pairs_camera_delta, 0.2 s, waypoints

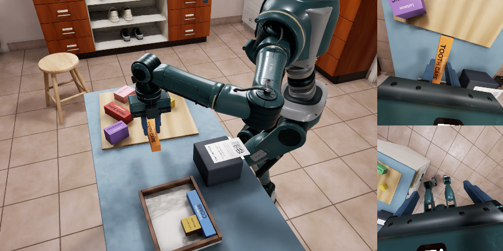R 97 -549 1253, -2 76 65, 47 -57 67, 110. L -110 12 889, -2 76 65, 96 -17 23, 25. Base. Camera 1560, 1 -76 -65

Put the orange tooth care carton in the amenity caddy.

R: position x=+0 y=+0 z=+0 | L: position x=+0 y=+32 z=-38 rotation rx=+0.1 ry=+2.9 rz=+2.3 grip=-6 | base forward=+0 left=+0 turn_left=+0.0
